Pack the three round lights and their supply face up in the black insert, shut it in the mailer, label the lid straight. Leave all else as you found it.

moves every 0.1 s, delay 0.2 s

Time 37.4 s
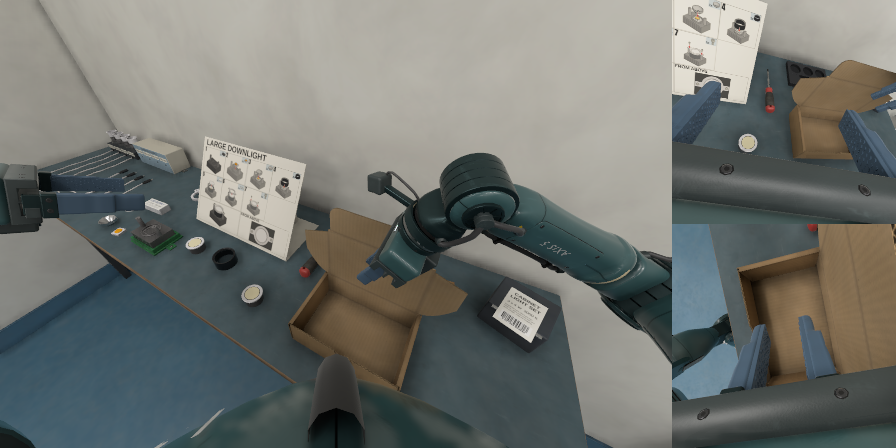C541 R514573317460589522548500588028e602560294 L426545323564545563575481437110e375575240 E500541

R512471528499499498500
R514485535
R515497541499500498500
R516512541
R515523538500500498500
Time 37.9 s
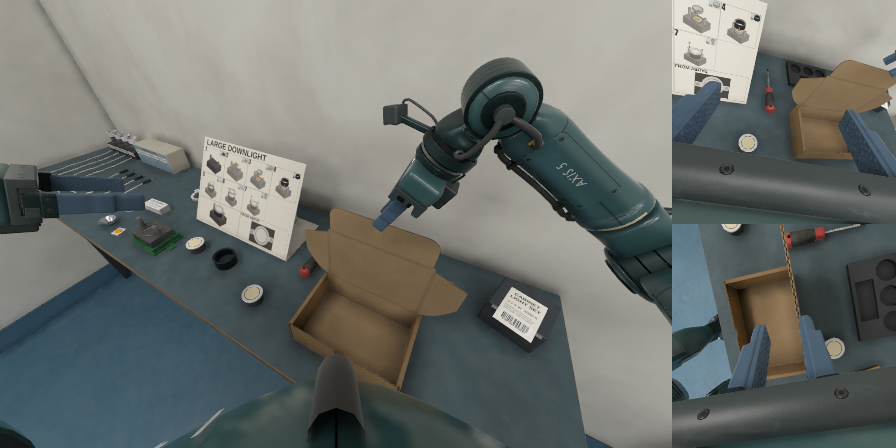C541 R521561333462590520548500588028e600552298 L426545323564545563575481437110e375575240 E500541

R515533534500500498500
R514538531
R514541528499500499500
R514544527499500498500
R513545526
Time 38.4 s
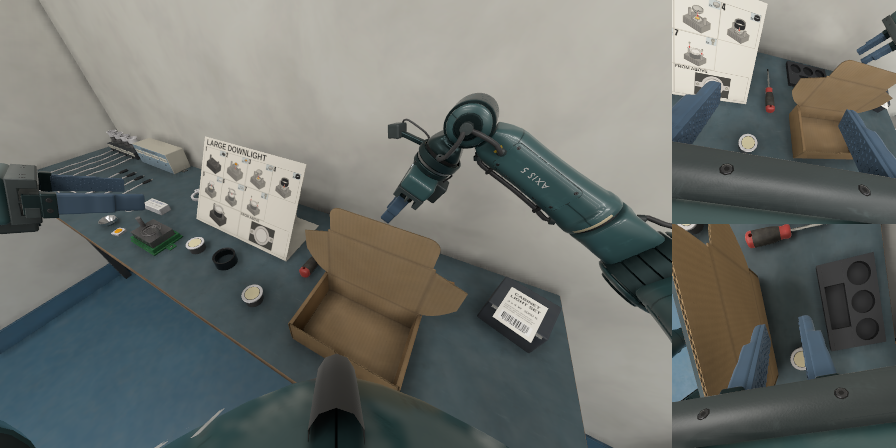C541 R528577350464592519547500588028e601557296 L426545323564545563575481437110e375575240 E500541

R513545525500500498500
R514544525500500498500
R513544526499500498500
R513544526
R513544526500500498500
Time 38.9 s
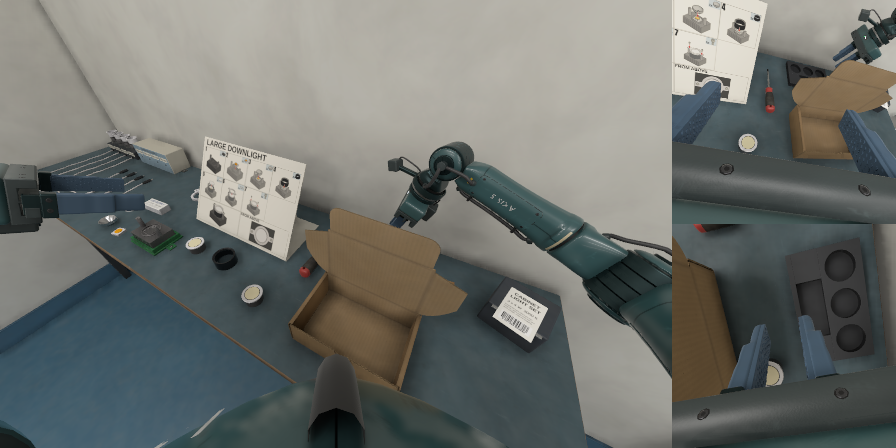C541 R535601364467593517547500588028e597564296 L426545323564545563575481437110e375575240 E500541

R513544525500500498500
R512541524
R508527515500500499500
R503510506
hold
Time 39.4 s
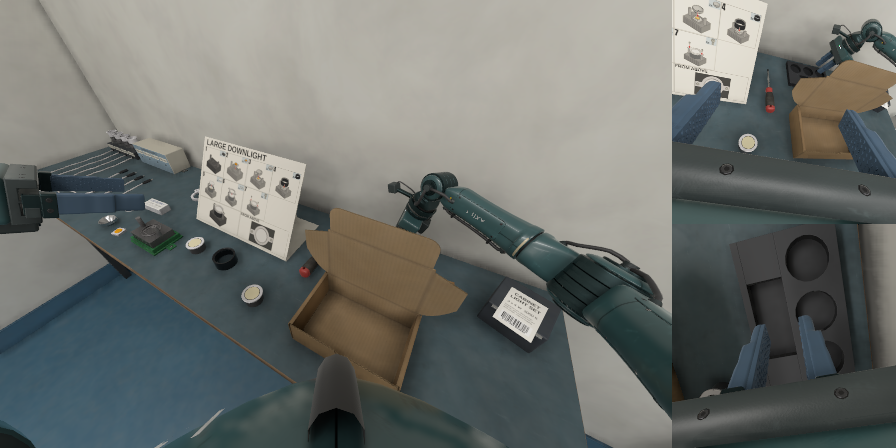C541 R542622375470594516547500588028e589568298 L426545323564545563575481437110e375574240 E500541

R500498500500500500500
hold
R500501500
R499512501
R498523502500501500500
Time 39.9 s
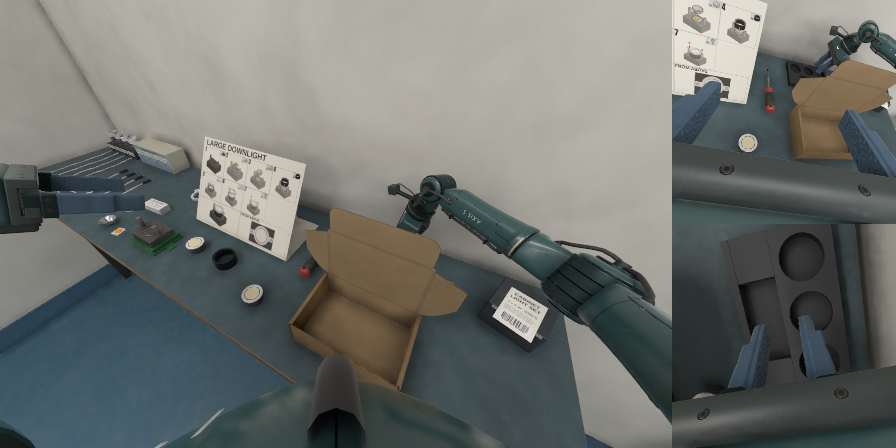C541 R542622376470594516546500589028e589568299 L426545323564545563575481437110e375575240 E500541

R498527502
R499525501
R500524500
R499521500
R500513500
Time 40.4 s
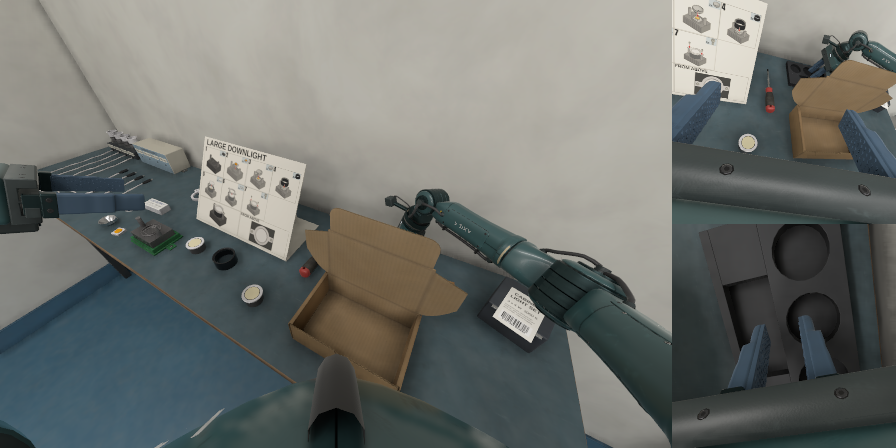C541 R541634377470594516547500588028e585572298 L426545323564545563575481437110e375575240 E500541

hold
R500501500
R500501500500500500496
hold
R500501500500500500496
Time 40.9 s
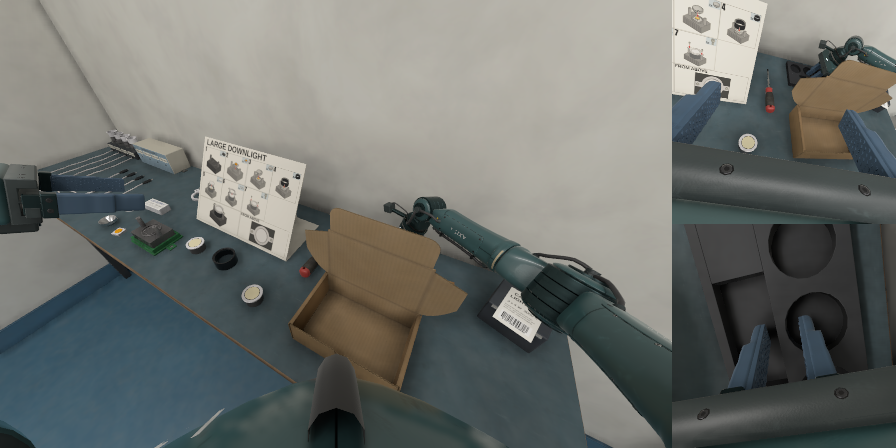C541 R541637377470594516547500588024e584573298 L426545323564545563575481437110e375575240 E500541

hold
R500501499499500500496
hold
R500501500500500500496
hold
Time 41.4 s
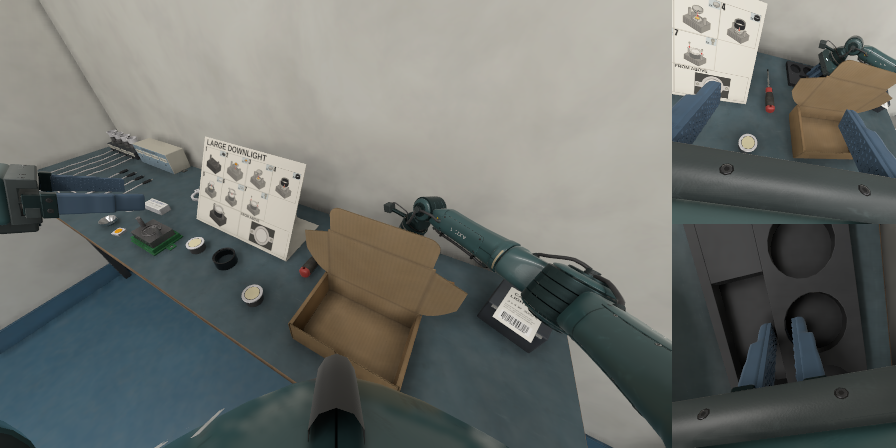C541 R541637377470594516547500588016e584573298 L426545323564545563575481437110e375575240 E500541

R500501500500500500497
hold
R500499500500500500497
R500490500500501500497
R500480500500501500497
R500472501500500500497
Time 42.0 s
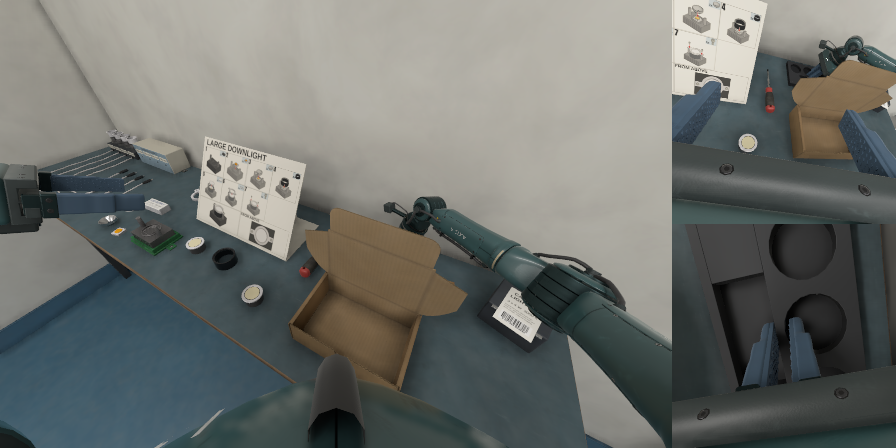C541 R541636376470594516547500588009e584573298 L426545323564545563575481437110e375575240 E500541

R500473500
R500483500
R500494500
hold
hold
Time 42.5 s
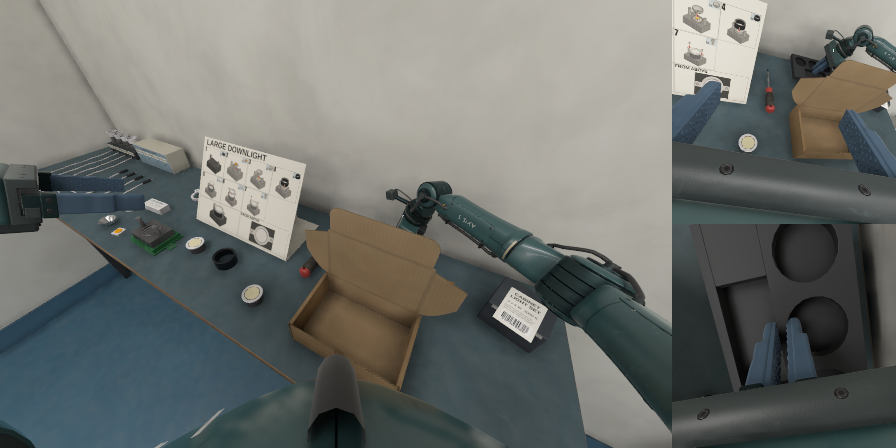C541 R541626377470594516547500588008e587569299 L426545323564545563575481437110e375575240 E500541

R496480491
R493460483
R492449479
R492450478e515489497
R491450478
R491450479
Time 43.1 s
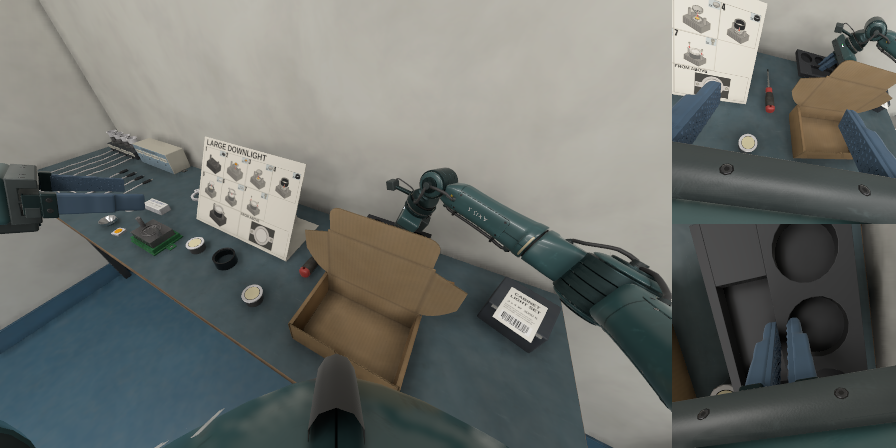C541 R538610370470594516547500588008e595565297 L426545323564545563575481437110e375575240 E500541

R492449479
R491450478
R491450478
R491451479
R491452478
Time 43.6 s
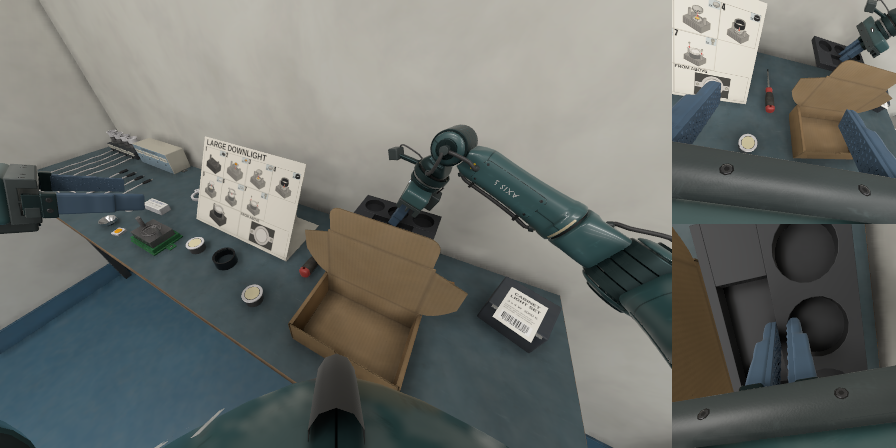C541 R534584359470594516547500588008e599557298 L426545323564545563575481437110e375575240 E500541

R490454477
R488460474
R486467471e500478504
R483476466e502478502
R481483462e504477500
